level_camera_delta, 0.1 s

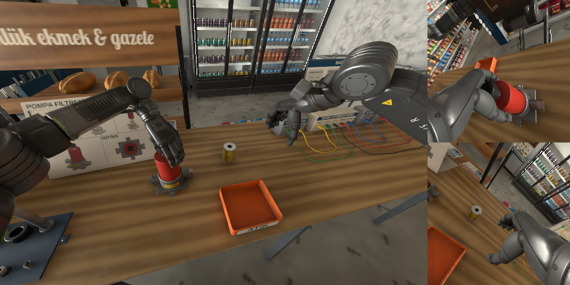R 206 254 355, 0 100 0, -31 0 95, 77, tips 15 1 124, 21 93 125, 4 93 125, -12 94 122, -27 95 107. L -160 359 348, 1 100 0, -74 1 68, 84, tips 15 3 124, 21 -96 125, 4 -96 125, -12 -97 122, -27 -93 108. Base. Camera 499, 1 64 77, 100 -2 0

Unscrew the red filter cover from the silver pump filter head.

R501500500500500500499i500500500r500500500l500500501 L501500501500542502500t500500500i500500500m500500500r500500500l499497498 B500500500
